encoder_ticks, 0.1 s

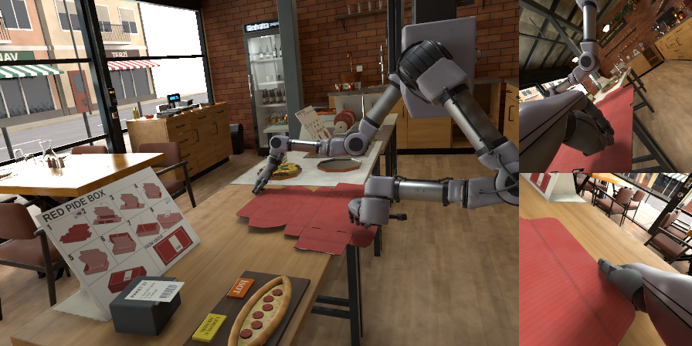R joints 31 -6 67 11 -77 -11, 602 -163 812, -26 13 -96, 93 30 -21, 0, tips 64 96 79, 24 80 105, 5 84 111, -14 78 106, -33 69 91. L joints -39 22 131 82 -64 -78, 202 127 824, 12 -48 -87, -22 84 -50, 0, tips 15 -41 124, 21 -52 126, 5 -50 125, -11 -51 122, -29 -52 110. Torso joints 472. Base. Camera 145 1269 1339, 32 -91 -27, -95 -30 -11
2406,1983,2811,2176,1173,1923,0,64,96,79,24,80,105,5,84,111,-14,78,106,-33,69,91,1604,2303,3536,2975,1324,1160,0,15,-41,124,21,-52,126,5,-50,125,-11,-51,122,-29,-52,110,472,0,0,2048

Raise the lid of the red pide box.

2404,1984,2814,2178,1169,1923,0,64,96,79,24,80,105,5,84,111,-14,78,106,-33,69,91,1618,2311,3590,2959,1311,1228,0,15,-44,123,21,-49,125,5,-49,124,-12,-51,122,-29,-52,110,472,0,0,2048
